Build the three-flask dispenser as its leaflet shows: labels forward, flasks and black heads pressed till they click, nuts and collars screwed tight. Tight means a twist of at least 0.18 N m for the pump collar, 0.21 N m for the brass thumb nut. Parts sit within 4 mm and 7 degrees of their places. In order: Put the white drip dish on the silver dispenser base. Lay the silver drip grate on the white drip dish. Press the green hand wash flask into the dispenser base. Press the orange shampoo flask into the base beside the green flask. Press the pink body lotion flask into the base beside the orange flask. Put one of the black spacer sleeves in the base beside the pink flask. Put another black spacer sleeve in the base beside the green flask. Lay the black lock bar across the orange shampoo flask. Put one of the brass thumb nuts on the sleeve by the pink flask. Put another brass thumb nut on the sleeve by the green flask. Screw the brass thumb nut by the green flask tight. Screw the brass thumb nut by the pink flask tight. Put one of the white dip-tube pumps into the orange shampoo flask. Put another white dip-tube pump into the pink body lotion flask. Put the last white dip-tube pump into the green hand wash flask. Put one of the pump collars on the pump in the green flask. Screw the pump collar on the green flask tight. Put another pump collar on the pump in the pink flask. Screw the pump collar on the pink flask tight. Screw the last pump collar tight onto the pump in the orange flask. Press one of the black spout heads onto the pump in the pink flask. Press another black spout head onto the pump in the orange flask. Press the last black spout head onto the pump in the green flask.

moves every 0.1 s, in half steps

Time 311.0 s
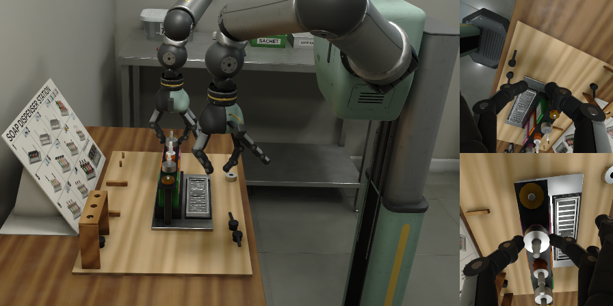C526 R467651576500600500600500493028t500476644i523580644m500522646r477577645e491552640 L501631499501600501407501462022t500520645i523398629m500481647r477397629e538533440

R502498502500616502500i500497501
R502498502500618502500e501496496
R502498502500590500500t500507498i500499500m500488496
R502496502500544500500t500499500i500502499m500499500
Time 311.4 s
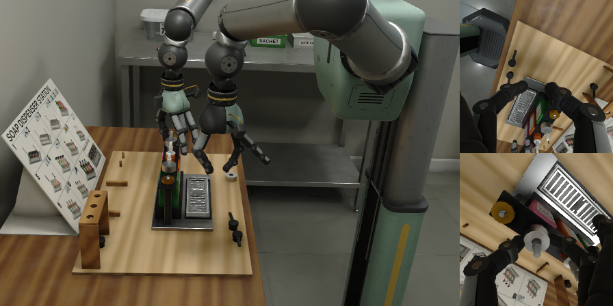C526 R467651576499600500570501429029t500476645i523578645m500523646r477577645e491551640 L501631499501600501407501462022t500520645i523398629m500481647r477397629e538533440

R502496502500486500500m500501500e501492496
R502498502500430500500
R502498502500396500500t500499500
R502498502500382500500i500502500m500500499r500502499e506470487
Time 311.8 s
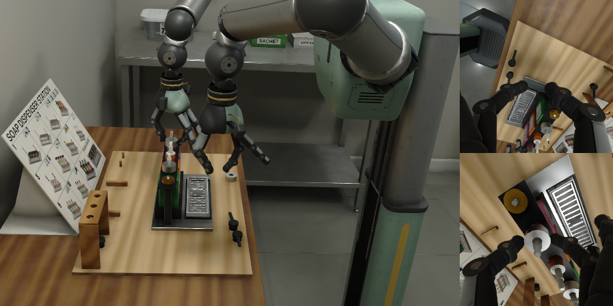C526 R467650576499600500597501476033t500475645i523580644m500525647r477577645e491549639 L501631499501600501407501462022t500520645i523398629m500481647r477397629e538533440

R504496503500382500500t500496500m500503500
R504496503500384500500
R502498502500382500500i500502498r500504499
R502498502500382500500t500498500i500510494r500511494e507472481
